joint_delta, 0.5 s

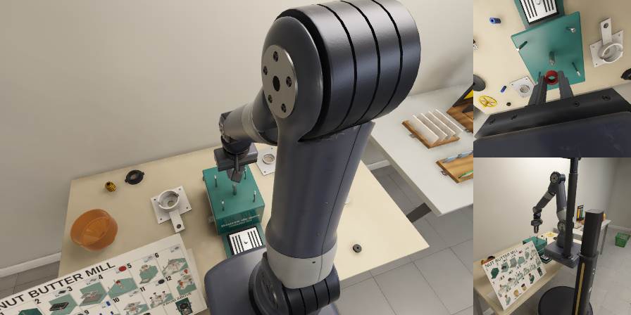R joints -3 20 116 0 38 4, 391 19 256, 10 0 -99, 0 100 0, 24. Torso joints 592. Base. Head -17 53. Camera 11 132 850, 58 -18 -79, -30 -96 0

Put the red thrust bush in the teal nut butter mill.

R499507534504462496495 B500500500
